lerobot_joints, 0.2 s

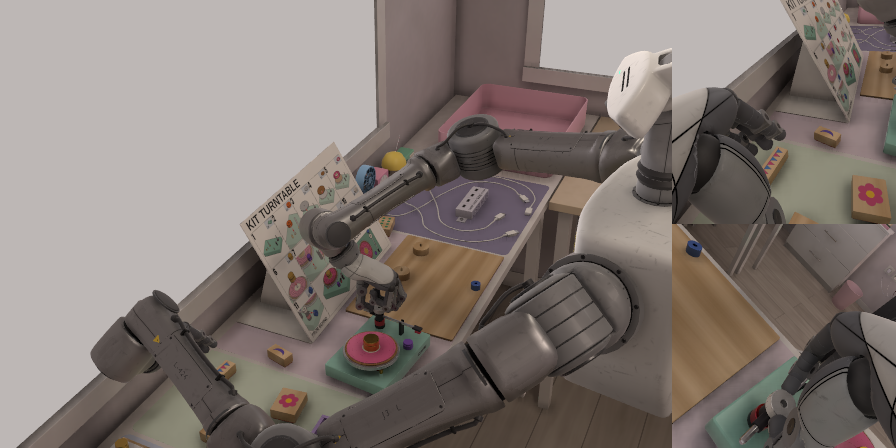R joints 78 24 -87 74 108 -101 -142, 590 -85 77, 0 0 -100, -89 -45 0, 9, tips 17 34 122, 18 70 122, 7 48 72, -11 45 64. L joints 40 49 -18 78 98 -78 -17, 676 314 166, -29 -42 -86, -74 67 -8, 104, tips 9 10 133, 25 -112 135, 7 -113 135, -11 -113 131. Torso joints 737. Base. Camera -202 1037 1114, 53 -67 -51, -80 -60 -5
{"right_j1.pos": 78.2, "right_j2.pos": 23.5, "right_j3.pos": -87.3, "right_j4.pos": 73.8, "right_j5.pos": 108.2, "right_j6.pos": -101.1, "right_j7.pos": -141.7, "right_grip.pos": 9, "right_thumb_x.pos": 16.9, "right_thumb_y.pos": 33.5, "right_thumb_z.pos": 122.1, "right_index_x.pos": 18.3, "right_index_y.pos": 70.2, "right_index_z.pos": 122.4, "right_middle_x.pos": 6.7, "right_middle_y.pos": 48.0, "right_middle_z.pos": 71.9, "right_ring_x.pos": -10.7, "right_ring_y.pos": 44.9, "right_ring_z.pos": 63.8, "left_j1.pos": 39.5, "left_j2.pos": 48.6, "left_j3.pos": -18.0, "left_j4.pos": 77.7, "left_j5.pos": 97.9, "left_j6.pos": -78.5, "left_j7.pos": -17.2, "left_grip.pos": 100, "left_thumb_x.pos": 8.8, "left_thumb_y.pos": 9.9, "left_thumb_z.pos": 133.1, "left_index_x.pos": 24.9, "left_index_y.pos": -112.5, "left_index_z.pos": 134.8, "left_middle_x.pos": 6.5, "left_middle_y.pos": -112.5, "left_middle_z.pos": 135.3, "left_ring_x.pos": -11.4, "left_ring_y.pos": -113.3, "left_ring_z.pos": 131.3, "t1.pos": 736.8, "forward.pos": 0.0, "left.pos": 0.0, "turn_left.pos": 0.0}

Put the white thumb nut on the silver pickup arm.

{"right_j1.pos": 76.4, "right_j2.pos": 26.8, "right_j3.pos": -84.0, "right_j4.pos": 71.5, "right_j5.pos": 115.4, "right_j6.pos": -94.9, "right_j7.pos": -125.1, "right_grip.pos": 0, "right_thumb_x.pos": 16.9, "right_thumb_y.pos": 40.7, "right_thumb_z.pos": 121.0, "right_index_x.pos": 19.3, "right_index_y.pos": 65.2, "right_index_z.pos": 121.4, "right_middle_x.pos": 6.7, "right_middle_y.pos": 48.0, "right_middle_z.pos": 68.9, "right_ring_x.pos": -10.7, "right_ring_y.pos": 45.6, "right_ring_z.pos": 62.0, "left_j1.pos": 39.5, "left_j2.pos": 48.6, "left_j3.pos": -18.1, "left_j4.pos": 77.8, "left_j5.pos": 97.8, "left_j6.pos": -78.4, "left_j7.pos": -17.1, "left_grip.pos": 100, "left_thumb_x.pos": 8.8, "left_thumb_y.pos": 9.9, "left_thumb_z.pos": 133.1, "left_index_x.pos": 24.9, "left_index_y.pos": -112.5, "left_index_z.pos": 134.8, "left_middle_x.pos": 6.5, "left_middle_y.pos": -112.5, "left_middle_z.pos": 135.3, "left_ring_x.pos": -11.4, "left_ring_y.pos": -113.3, "left_ring_z.pos": 131.3, "t1.pos": 736.9, "forward.pos": 0.0, "left.pos": -0.1, "turn_left.pos": 0.0}
